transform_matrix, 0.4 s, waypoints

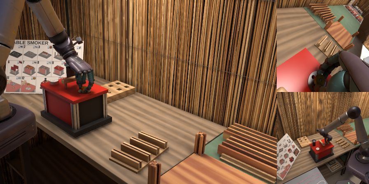R 495 -31 186, 1 0 -100, -7 -100 0, 19, tips 15 26 124, 24 61 125, 6 60 126, -10 43 56, -22 42 51. Base. Camera -473 -705 654, 84 37 -39, 41 -91 2
matrix: 0.997 -0.073 0.007 0.495 -0.073 -0.997 0.002 -0.031 0.006 -0.003 -1.000 0.186; gripper: 0.019; thumb: 0.015 0.026 0.124; index: 0.024 0.061 0.125; middle: 0.006 0.060 0.126; ring: -0.010 0.043 0.056; little: -0.022 0.042 0.051
base: 0.000 0.000 0.000

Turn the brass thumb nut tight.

matrix: 0.925 -0.380 0.001 0.494 -0.380 -0.925 0.000 -0.029 0.001 0.000 -1.000 0.185; gripper: 0.005; thumb: 0.018 0.041 0.121; index: 0.022 0.053 0.124; middle: 0.005 0.054 0.122; ring: -0.010 0.044 0.055
